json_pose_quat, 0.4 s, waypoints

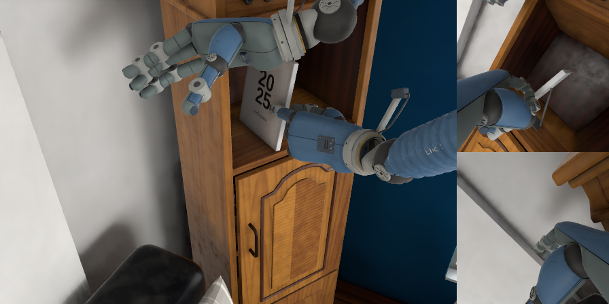R 860 -266 320, 85 39 -36, 39 -92 -7, 154, tips 26 -17 196, 37 167 199, 7 168 200, -22 168 194. L 493 -400 94, -40 -81 -42, -89 45 -1, 0, tips 56 -123 151, 50 -176 193, 9 -65 103, -18 -60 95. Camera 932 431 677, -21 -78 -59, -96 28 -4
{"right": {"position": [0.860, -0.266, 0.320], "rotation": [0.139, -0.813, -0.145, -0.547], "gripper": 0.154, "thumb": [0.026, -0.017, 0.196], "index": [0.037, 0.167, 0.199], "middle": [0.007, 0.168, 0.200], "ring": [-0.022, 0.168, 0.194]}, "left": {"position": [0.493, -0.400, 0.094], "rotation": [0.456, 0.440, -0.718, 0.288], "gripper": 0.000, "thumb": [0.056, -0.123, 0.151], "index": [0.050, -0.176, 0.193], "middle": [0.009, -0.065, 0.103], "ring": [-0.018, -0.060, 0.095]}}

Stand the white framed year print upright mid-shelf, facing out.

{"right": {"position": [0.861, -0.267, 0.320], "rotation": [0.138, -0.813, -0.145, -0.547]}, "left": {"position": [0.426, -0.406, 0.093], "rotation": [0.451, 0.459, -0.708, 0.293], "thumb": [0.056, -0.124, 0.152], "index": [0.050, -0.174, 0.193], "middle": [0.010, -0.065, 0.103], "ring": [-0.018, -0.060, 0.094]}}
